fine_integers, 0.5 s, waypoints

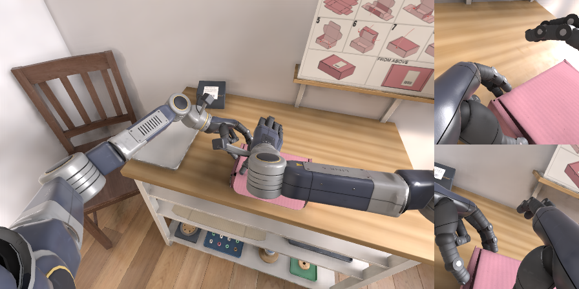R 545 5 890, 44 19 -88, 89 -24 39, 96, tips 15 -35 107, 21 130 107, 4 130 108, -13 131 105, -31 125 83. L 570 33 850, -46 -66 -60, -86 49 13, 66, tips 15 -6 125, 24 -87 126, 6 -86 125, -10 -41 66, -22 -39 59. Base. Head 12 46. Camera 113 17 1337, 68 14 -72, 21 -98 0
54513,458,88955,22653,18495,7177,9600,1472,-3544,10703,2139,12951,10651,364,13046,10770,-1277,13114,10479,-3066,12505,8335,56989,3251,84987,11933,-19069,4386,6561,1518,-592,12469,2359,-8687,12556,628,-8620,12491,-982,-4059,6643,-2161,-3931,5946,0,0,0,2078,8025

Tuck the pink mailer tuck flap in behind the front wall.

51349,1079,93055,22789,18799,6887,9600,1499,-3637,10608,2138,13008,10685,364,13044,10767,-1281,13121,10475,-3056,12437,8372,56973,3246,84951,11943,-19062,4360,6552,1495,-624,12471,2376,-8614,12570,628,-8680,12589,-984,-4062,6658,-2126,-3935,5904,-6,1,0,2069,8025
